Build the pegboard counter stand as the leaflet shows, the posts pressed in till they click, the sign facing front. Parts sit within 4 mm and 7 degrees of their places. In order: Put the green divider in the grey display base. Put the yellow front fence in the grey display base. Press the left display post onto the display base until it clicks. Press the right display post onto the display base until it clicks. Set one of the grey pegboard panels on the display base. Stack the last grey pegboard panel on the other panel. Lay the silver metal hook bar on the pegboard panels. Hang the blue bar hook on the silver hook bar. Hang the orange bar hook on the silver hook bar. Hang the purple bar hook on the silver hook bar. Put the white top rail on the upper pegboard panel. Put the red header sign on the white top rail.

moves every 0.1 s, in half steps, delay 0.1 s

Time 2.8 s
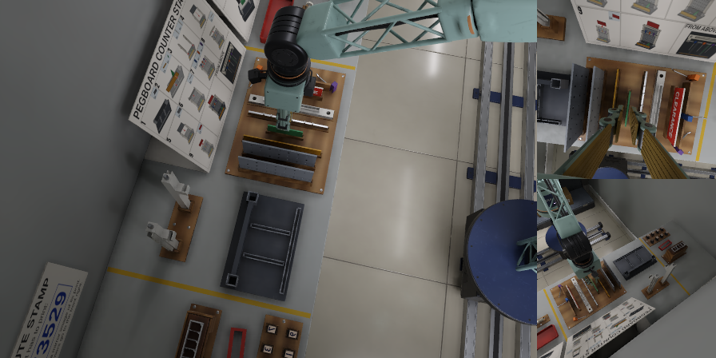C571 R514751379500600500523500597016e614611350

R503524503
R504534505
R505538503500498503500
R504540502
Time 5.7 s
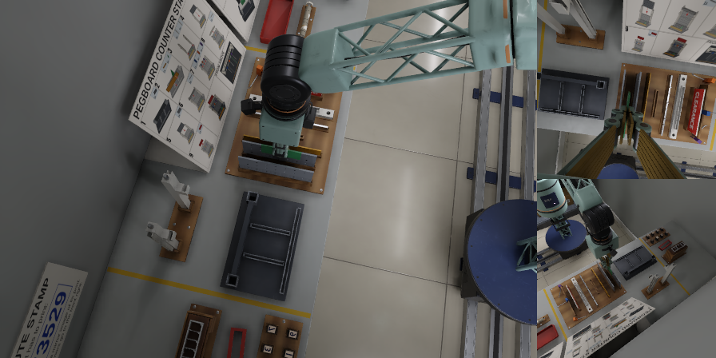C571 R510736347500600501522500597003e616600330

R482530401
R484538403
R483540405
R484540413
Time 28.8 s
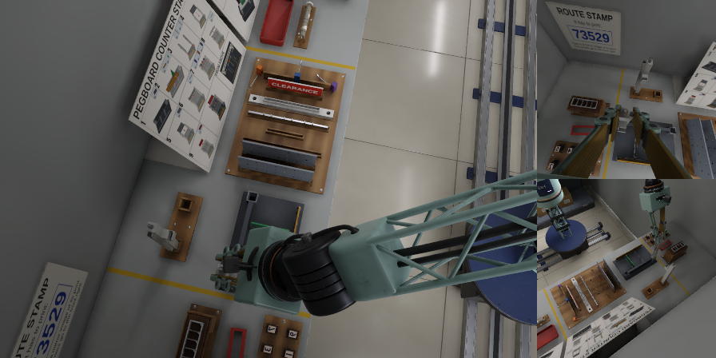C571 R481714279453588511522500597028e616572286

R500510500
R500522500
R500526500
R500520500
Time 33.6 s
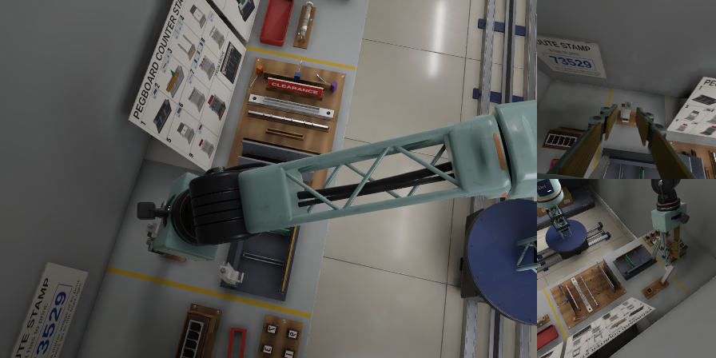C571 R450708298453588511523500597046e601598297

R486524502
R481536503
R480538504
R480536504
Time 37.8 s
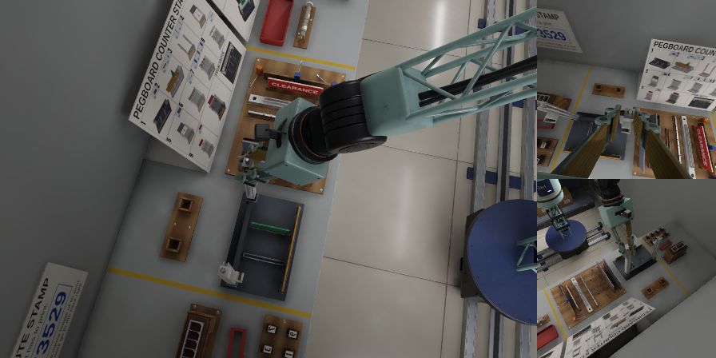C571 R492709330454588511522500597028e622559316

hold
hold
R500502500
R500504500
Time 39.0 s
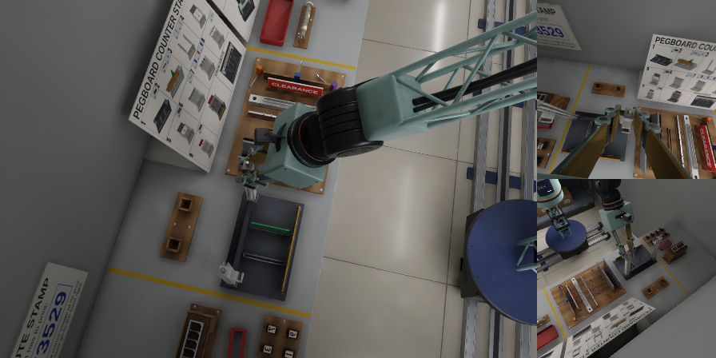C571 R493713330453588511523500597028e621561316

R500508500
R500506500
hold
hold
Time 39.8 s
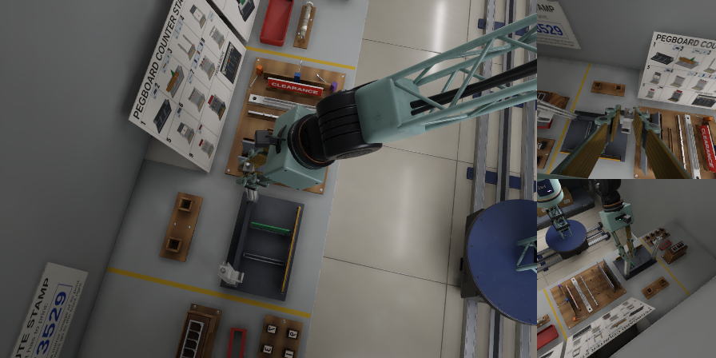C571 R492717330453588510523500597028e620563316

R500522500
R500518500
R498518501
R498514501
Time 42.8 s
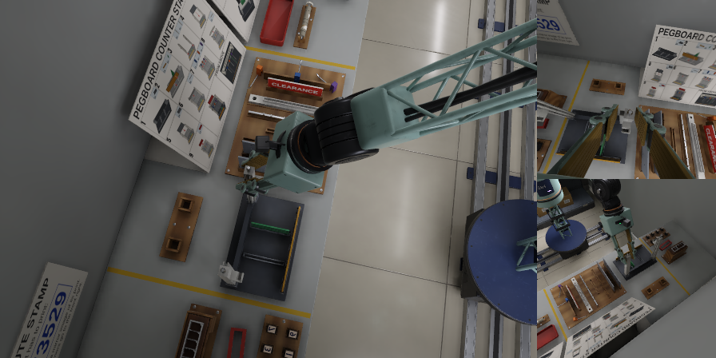C571 R493721330453588510523500597043e618565317

R504498499
R516488497
R527478492
R539474490
R542476490
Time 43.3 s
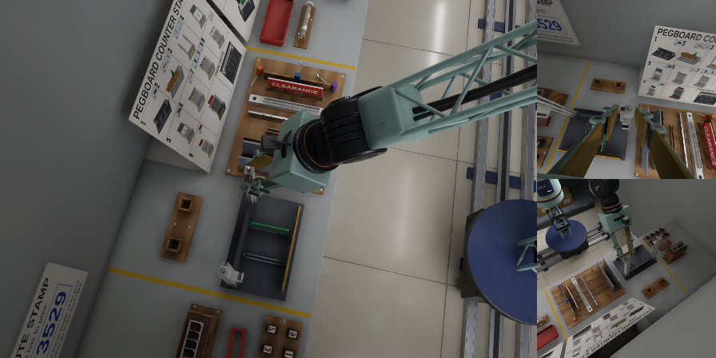C571 R498717329453587510523501597043e622560316

R533474492
R520474496500500497500
R508472503499500493500
R503470513498500489500
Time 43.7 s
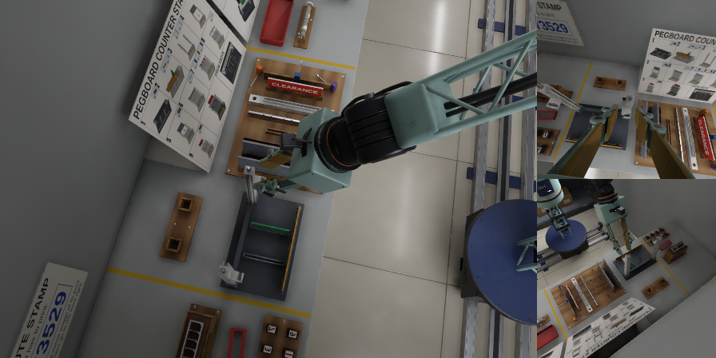C571 R503712328453588511522500597043e627554315

R504476526497500481500
R508492536494500476500
R509510543492500470500
R511526546492500467474
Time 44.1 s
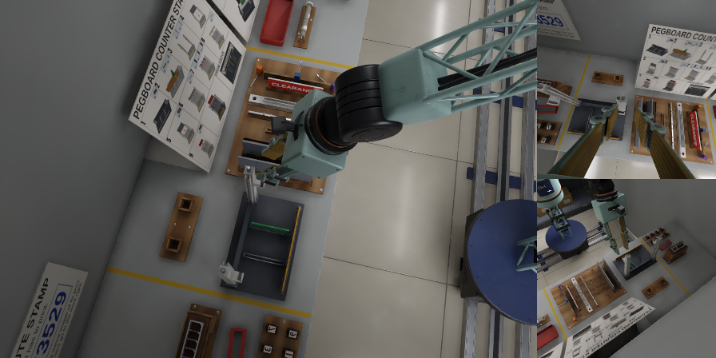C571 R505708336469595507523500597043e625557321

R510552545492500467500
R511578543492500470500
R507596539493500474500
R508600533496500480500
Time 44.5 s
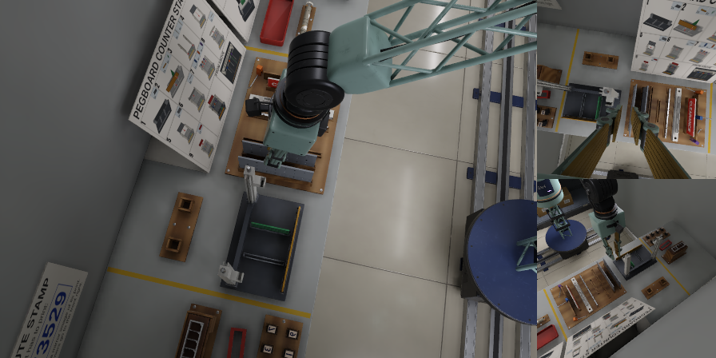C571 R507720343489599502522500597017e613575329

R507596523498500486500
R503584516499500493500
R501560510500500497500
R502536506
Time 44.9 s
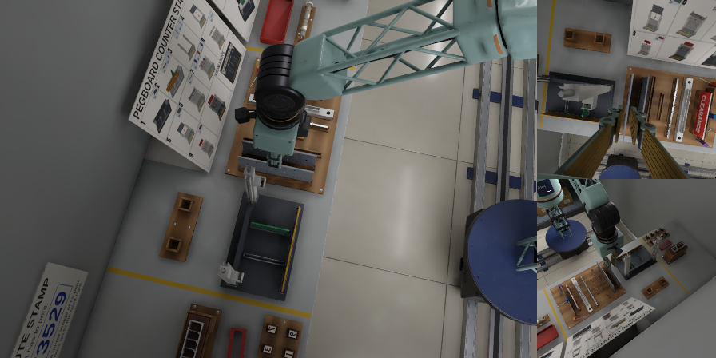C571 R508739348500600500522500598016e606591333

R501516502
hold
R500500500500500500500
hold
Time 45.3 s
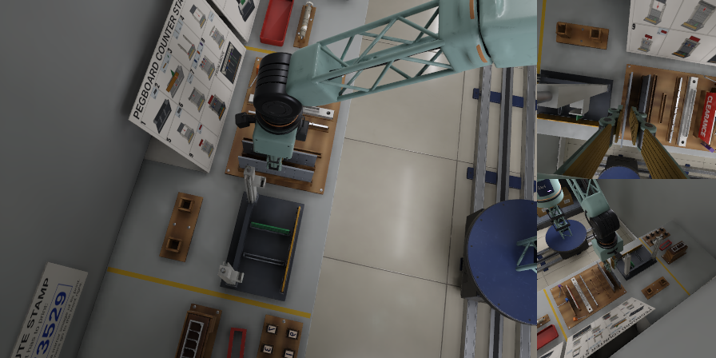C571 R508742348500600500522500598016e605592333

hold
R498512501
R498526501
R498540501
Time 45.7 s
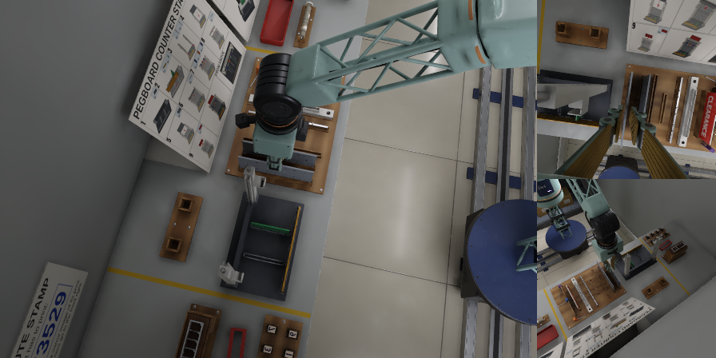C571 R508746349500600500522500598017e604594333

R500542500
R500538500
R500530500501502502500
R502516499
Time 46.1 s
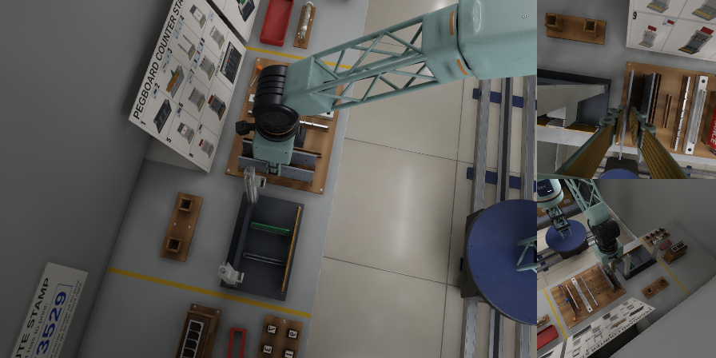C571 R508754349500600500523500597016e602600333

hold
hold
R500498500500500500484
hold
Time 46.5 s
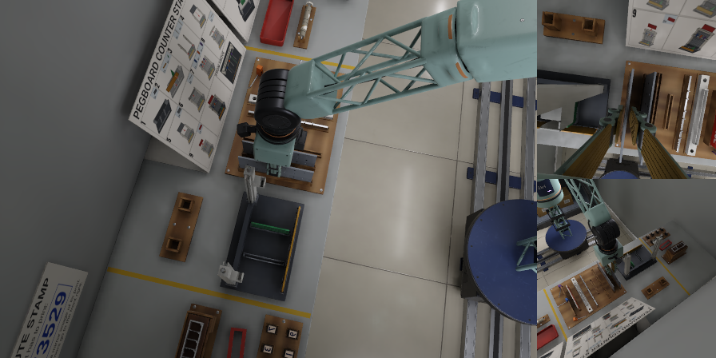C571 R508754348500600500523500597017e602599333

hold
hold
hold
hold
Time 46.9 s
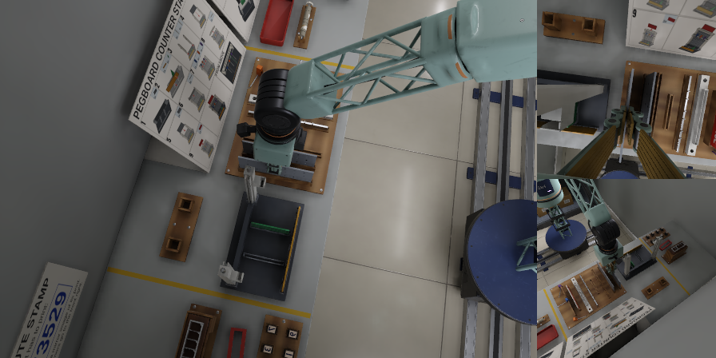C571 R508754348500600500523500597003e602599333

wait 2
R500486500
R500470500
R500456500
R499450498
R497438497499496498500
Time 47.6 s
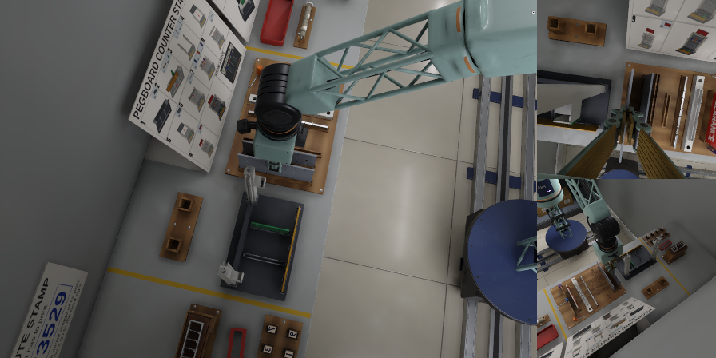C571 R508746348499600500523500597003e605594333

R496424493499490498500
R494410487500486497500
R493400483500484497500
R490396482502482499500
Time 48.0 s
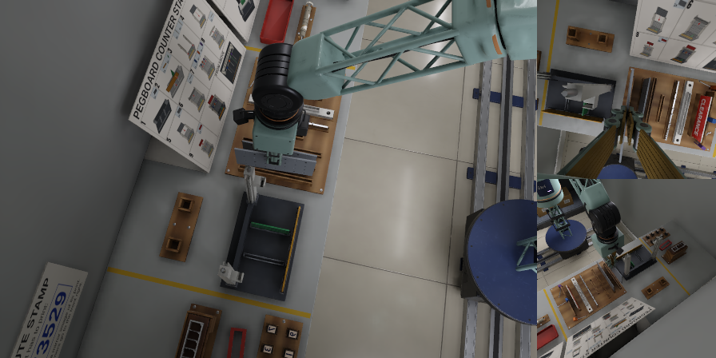C571 R507727346499600500513500599003e609584331

R490396482499482498500
R491398481499482498500
R490400482499482498500
R491398481500482497500
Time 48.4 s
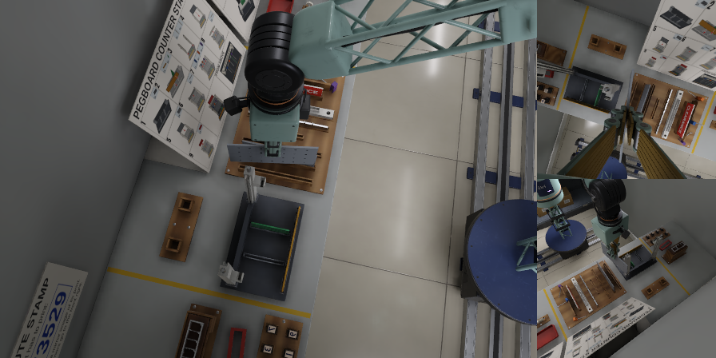C571 R505707343499600500501500600003e614574328

R490402480500480497500
R487420477500476497500
R485442474500472500500
R482468468500468500500
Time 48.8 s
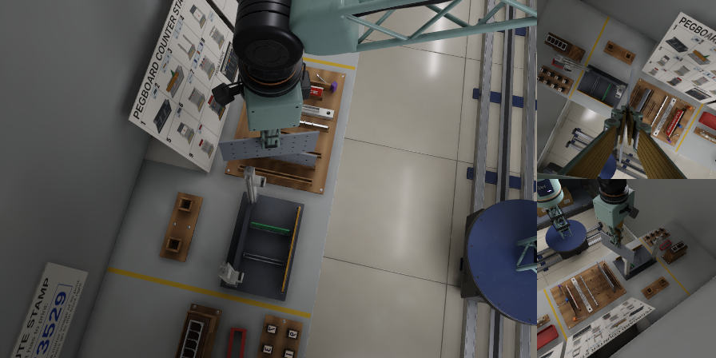C571 R502686337500600500481500598003e616570324

R482482465500464500500
R481494463500464500500
R482498465500464500500
R482500465500464500500
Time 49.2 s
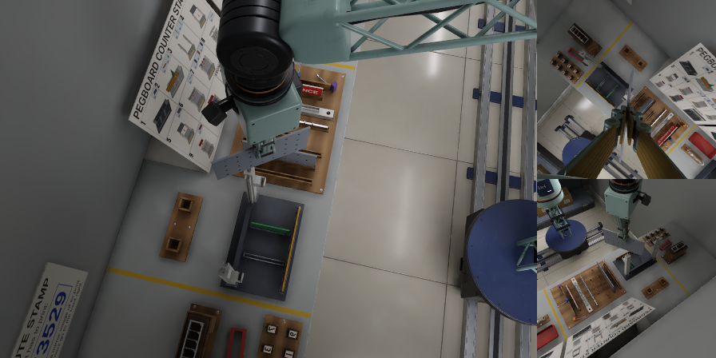C571 R498683329500600501455500589003e613573320

R482500465500464500500
R481500466498464501500
R482500465498464501500
R482502465498466501500
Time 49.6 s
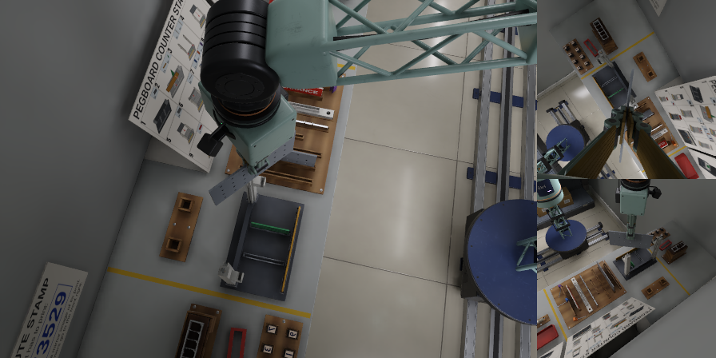C571 R495683322500600500432500573003e611578316

R482500465500466500500
R482500465500464500500
R482502465500464500500
R482504465498464501500
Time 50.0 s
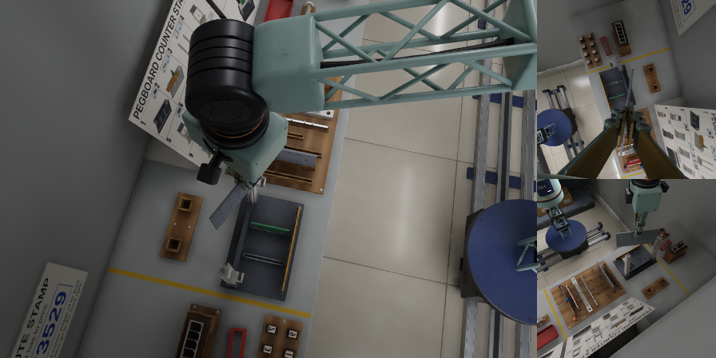C571 R491684314500600501415500552003e607583311

R482502465498466501500
R485504468498468501500
R485508471500470500500
R487514479500478500500
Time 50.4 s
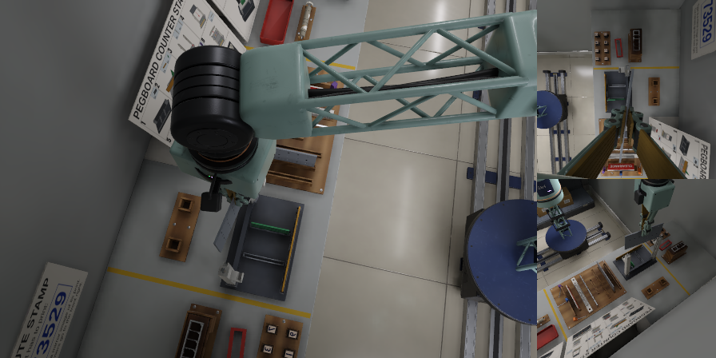C571 R487685307500600500404500529003e605589308

R492520485500486500500
R498528494
R499528498498498501500
R500516500
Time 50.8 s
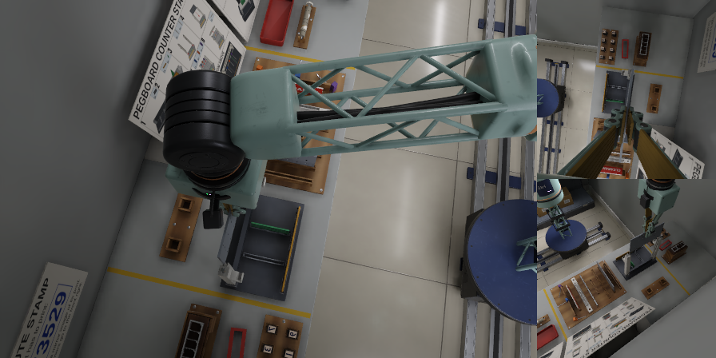C571 R486689305501600500403501523003e603593307

hold
hold
hold
R500502500
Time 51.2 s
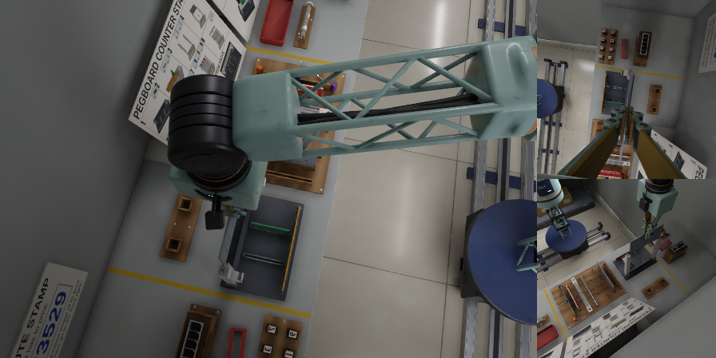C571 R486690305500600500403500523003e604592307

R500506500
R500508500
R500510500
R500510500
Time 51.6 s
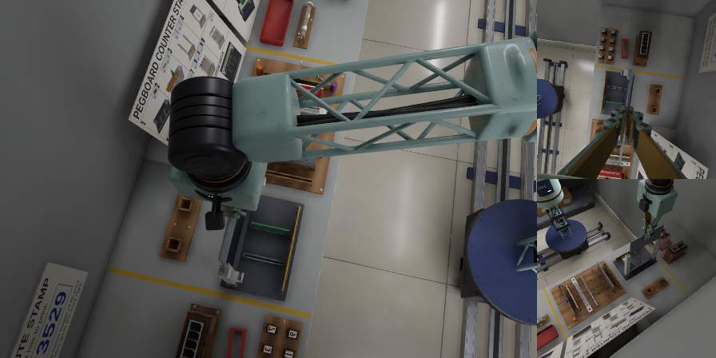C571 R486692305500600500403500523003e603592307

R500512500
R500512500
R500510500
R500508500
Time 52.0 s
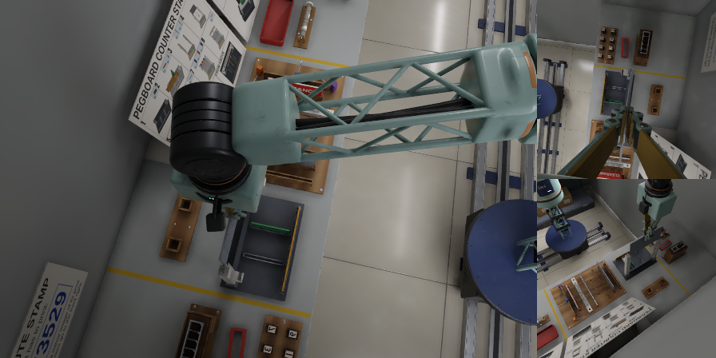C571 R486695305500600500403500523003e603593307

R500506500
hold
hold
hold
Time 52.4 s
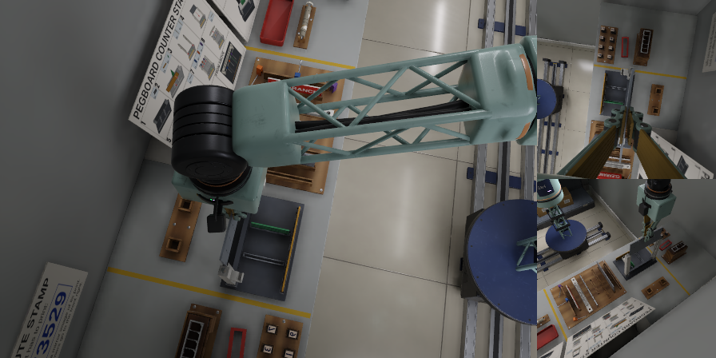C571 R486696305500600500403500523003e603593307

R500514500
R500532500
R500556500
R500572500
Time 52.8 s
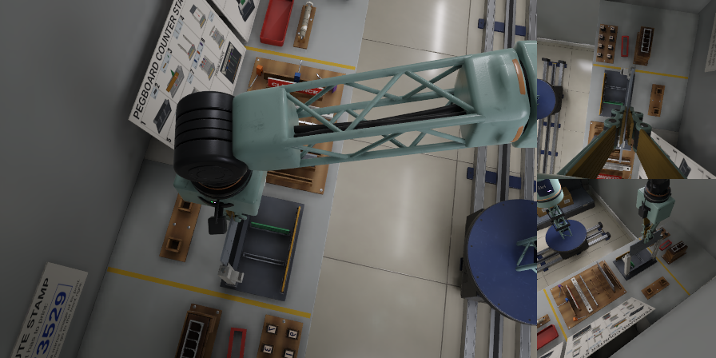C571 R486702305501600500403501523003e602596307

R500582500
R500582500
R500582500
R497584500
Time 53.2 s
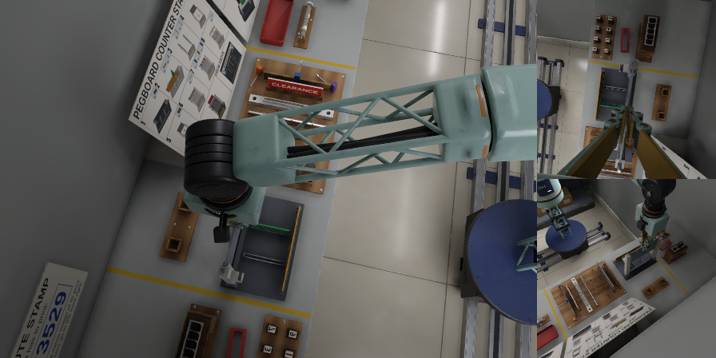C571 R486723305501600500403501523003e599603307

R500582500
R500580500
R500566500
R500554500
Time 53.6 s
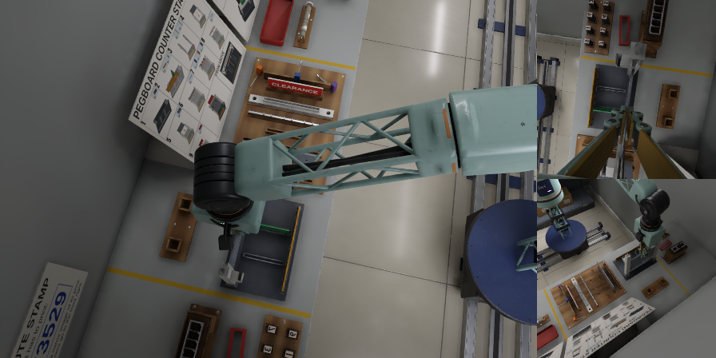C571 R486738305501600500403501523003e596612307

R500534500
R500522500500500500510
R500510500500500500508
hold
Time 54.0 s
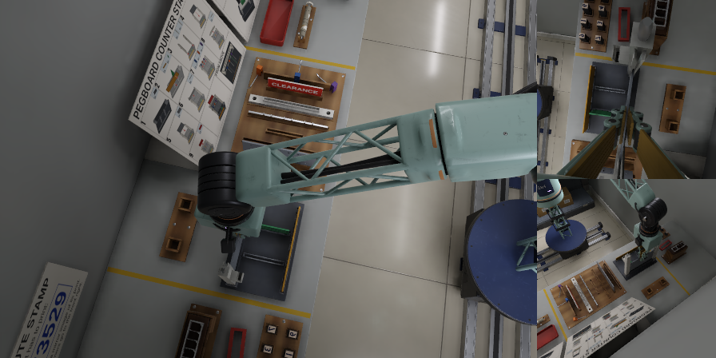C571 R486744305501600500403501523016e595615307

hold
R500500500
hold
hold
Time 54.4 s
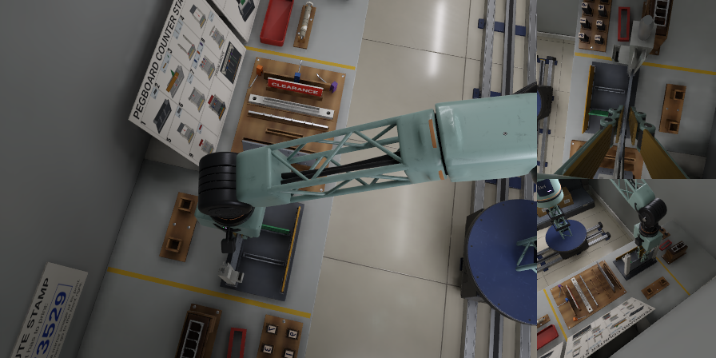C571 R486743305500600500403500523014e596615307

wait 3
R500484500
R500464500
R500446500
R501442502500502500503
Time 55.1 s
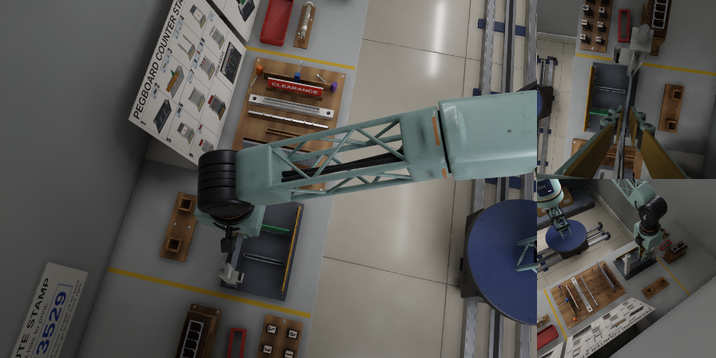C571 R486737305500600500403500523014e597611307

R512440511502512499503
R524438521500522497503
R532434530499530498500
R539430535499534498500
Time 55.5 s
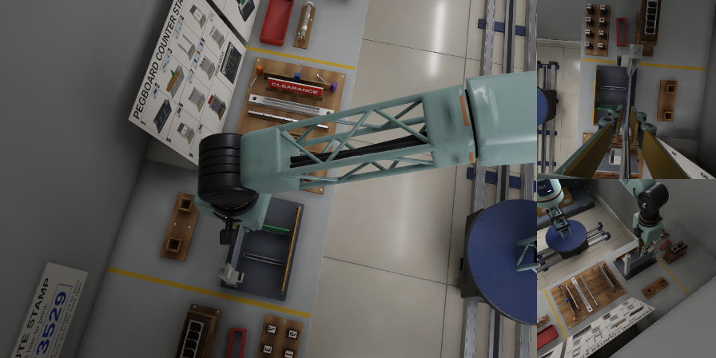C571 R489725308500600500406500534017e601597309

R542436538500538497500
R539448541500538497500
R534466542500538497500
R533476540500538497500
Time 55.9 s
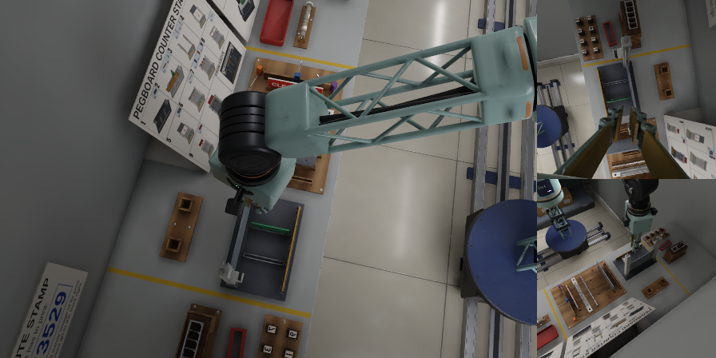C571 R498712316499600500419499559017e609581314

R530490543500538497500
R527500543500538497500
R526510544500538497500
R524522545500538497500
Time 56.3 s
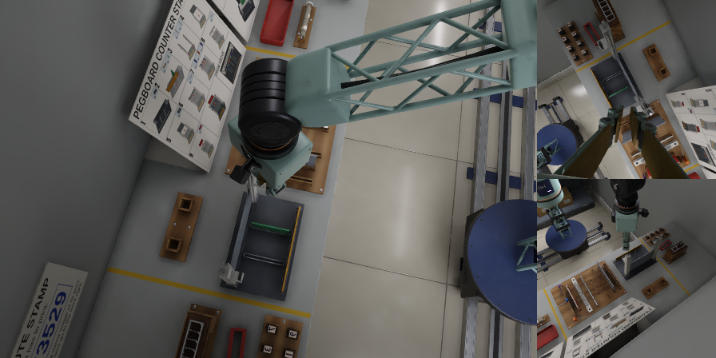C571 R505711327499600500443500582017e612576319

R520534547502538499500
R518540548502538499500
R514546549502536499500
R511552552500536500500
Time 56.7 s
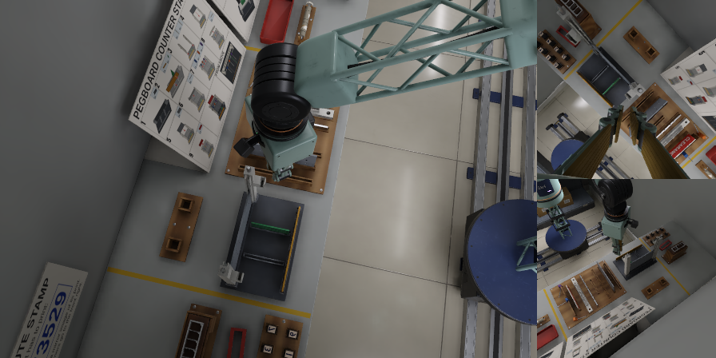C571 R509718336500600500466500594017e611578325

R508552552500538500500
R507550553501538502500
R504552553501538502500
R504552553500538500500
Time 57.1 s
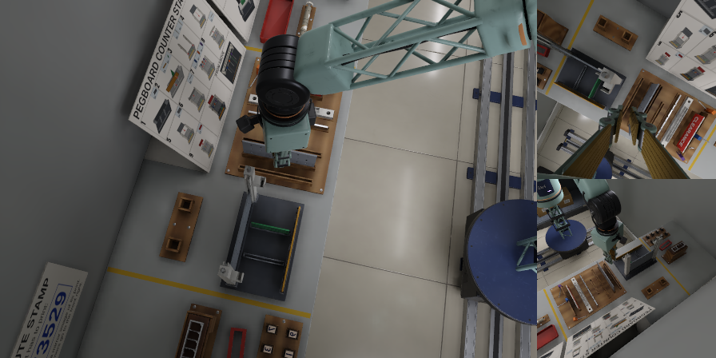C571 R511731349500600500498501600017e609584333

R501546552501534502500
R500544545503530500500
R501536531503522500500
R500528518501512502500
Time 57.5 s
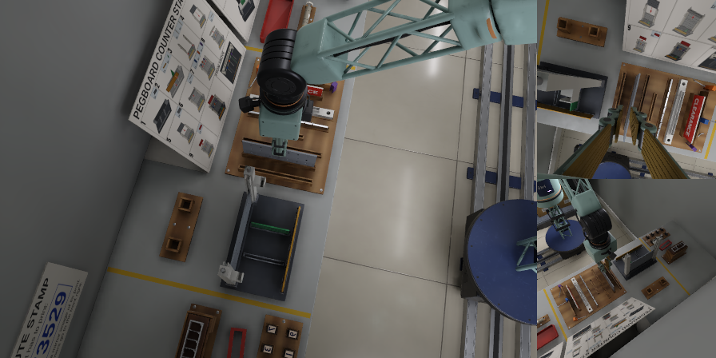C571 R511740358501600500519500598017e607591339

R501512507501504502500
hold
hold
hold
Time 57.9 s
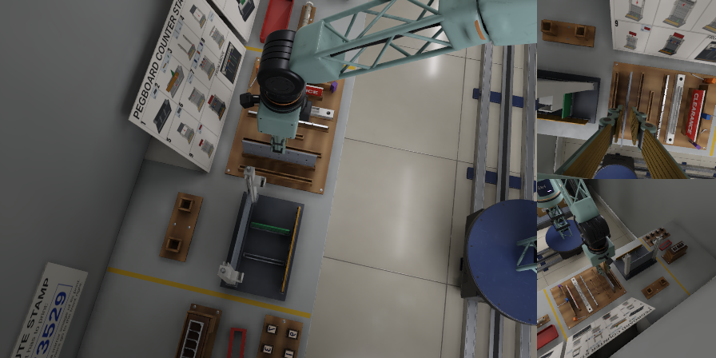C571 R511742359500600500523500597017e606592339

hold
R500514500
R500528500
R497540500
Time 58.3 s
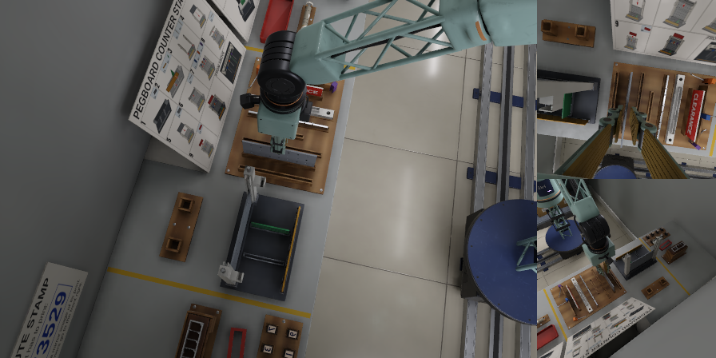C571 R511745360500600500523500597017e606594339

R500540500
R500538500
R500530500500500503500
R500516500
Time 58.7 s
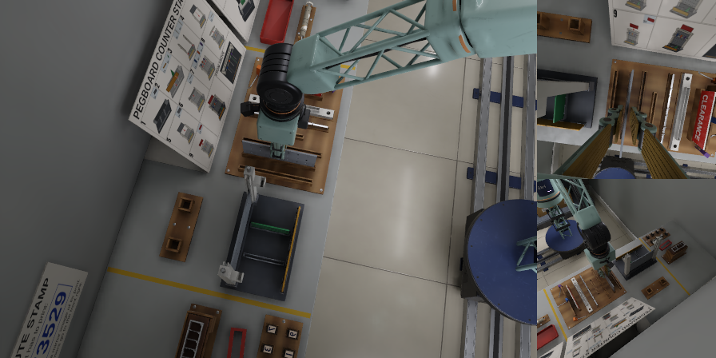C571 R510753359501600500522500597017e604599340

hold
hold
R500500500500500500483
R500500500
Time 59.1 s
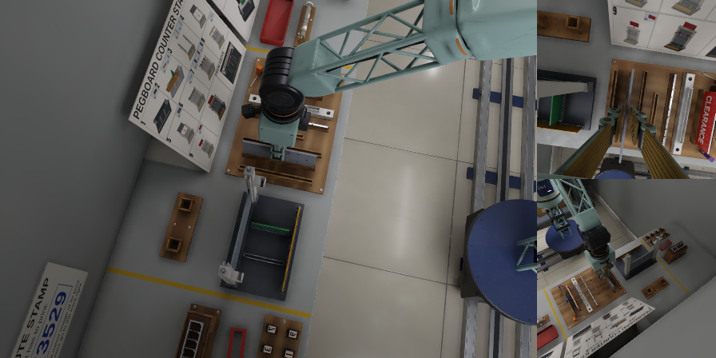C571 R511754360500600500522500597017e604599340

hold
hold
hold
hold
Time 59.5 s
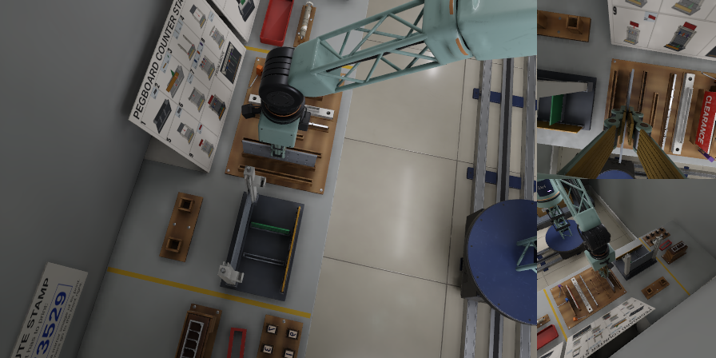C571 R511754360500600500522500597003e604599340

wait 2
R500484500
R500466500
R500452500
R499448498
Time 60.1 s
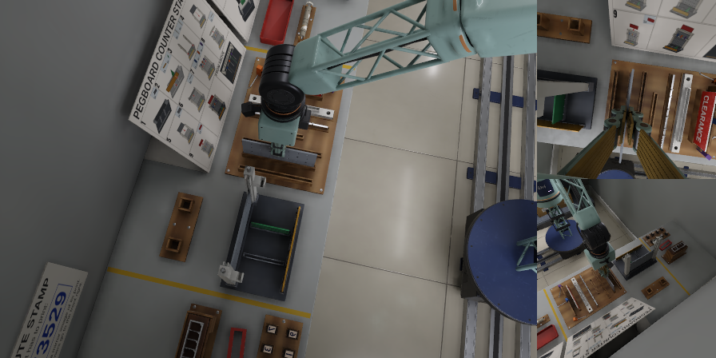C571 R511749360499600500522500597003e605595340

R496434490500492497500
R491416481500484497500
R489402472502478499500
R486398469500474500500
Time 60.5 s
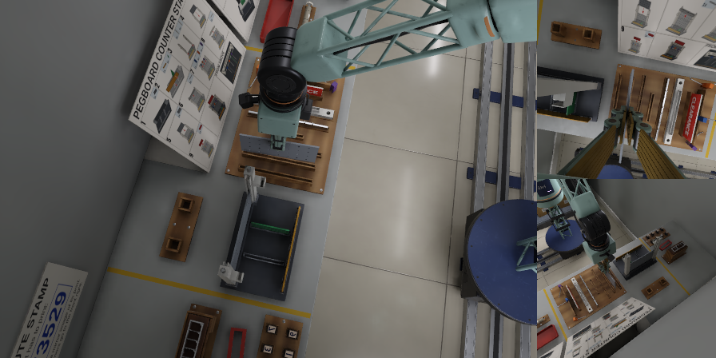C571 R509733357499600500515500599003e609585336

R485394468499474498500
R485394468497474497500
R484396466500474497500
R484396466499472498500
